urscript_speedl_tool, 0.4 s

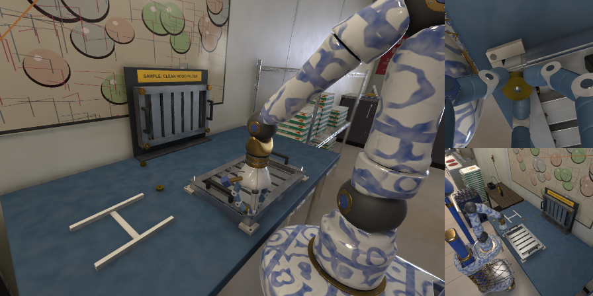R 104 383 465, 0 100 -1, 1 1 100, 20, tips 0 -18 145, 15 5 143, -15 12 145. Base. Camera 1301, 3 39 92, 100 -7 0

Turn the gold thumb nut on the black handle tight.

speedl(in_tool([0.000, -0.001, -0.001, 0.00, 0.01, 1.48]), a=5)
rq_move(246)
set_thumb([0.001, -0.003, 0.003])
set_index([-0.004, 0.011, 0.001])
set_middle([-0.003, -0.009, -0.002])
set_base([0.000, 0.000, 0.000])
